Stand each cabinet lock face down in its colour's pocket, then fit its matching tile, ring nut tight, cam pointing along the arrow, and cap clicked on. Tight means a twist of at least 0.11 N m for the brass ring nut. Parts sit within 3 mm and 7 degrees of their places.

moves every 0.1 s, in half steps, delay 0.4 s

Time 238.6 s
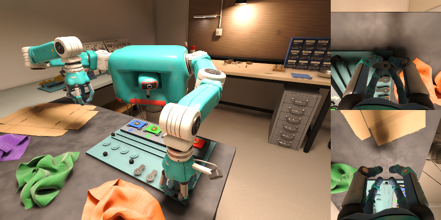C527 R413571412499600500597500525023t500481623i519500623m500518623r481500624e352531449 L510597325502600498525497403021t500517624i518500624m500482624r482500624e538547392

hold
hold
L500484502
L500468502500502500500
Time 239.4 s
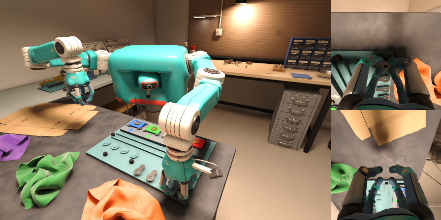C527 R413571412499600500597500525023t500481623i519500623m500518623r481500624e352531449 L510595324502600498525497403019t500515622i516500623m500483623r484500622e537547392

L520494545500578500500
L524494556500596502500
L523494560500604502500
L523496560500604500500
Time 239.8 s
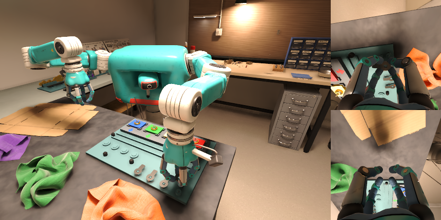C527 R413571412500600500597500525023t500481623i519500623m500518623r481500624e352531449 L511587328503600498506498400019t500515622i516500623m500483623r484500622e541543392

L521496559500604500500
L523496558502604500500
L523496558502604500500
L521496557500604500500
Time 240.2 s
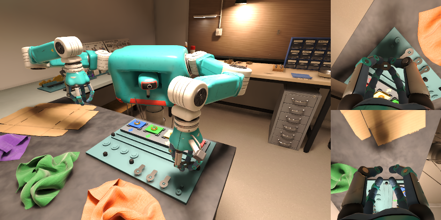C527 R413570412499600500597500525023t500481623i519500623m500518623r481500624e352531449 L515587339502600497439499421019t500515622i516500623m500483623r484500622e559544394

L523496558500604500500
L523496560500606500500
L523496560502606498500
L522498555502602498500
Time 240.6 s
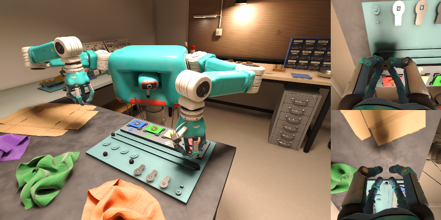C527 R413571412500600500597500525023t500481623i519500623m500518623r481500624e352531449 L520587352502600498401502488019t500515622i516500623m500483623r484500622e572545398

L519500549502590500500
L518500542500576500500
L514502531500556500500
L508504522500538500500
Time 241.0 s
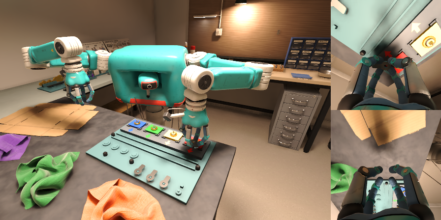C527 R413571412499600500597500525023t500481623i519500623m500518623r481500624e352531449 L525588365503600498422503563019t500515622i516500623m500483623r484500622e583544403

L504502513502522500500
L503498507502510500500t500491496i486499493m500517491r514499494
Li486499493r514499494
L500498502i486499493r514499494
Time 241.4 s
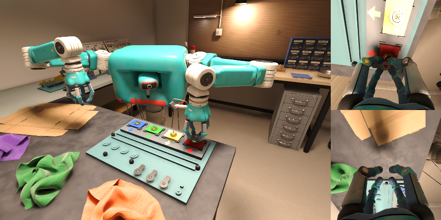C527 R413570412499600500597500525023t500481623i519500623m500518623r481500624e352531449 L528589373502600498463503593019t500515622i516500623m500483623r484500622e589544407

Li486499493r514499493
Li486499493r514499493
L502498502498500500500i486499493r514499493
Li486499493r514499493
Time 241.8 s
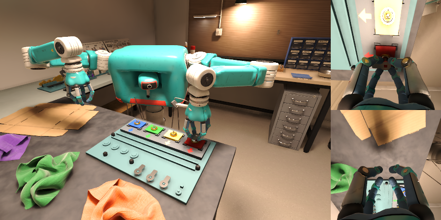C527 R413571412499600500597500525023t500481623i519500623m500518623r481500624e352531449 L528589374502600499470502595019t500515623i516500623m500483623r484500623e590544408

Li486499493r514499493
L500496500i486499493r514499493
Li486499493r514499493
L495502503498496500500i486499493r514499493
L493508507496492499500i486499493r514499493
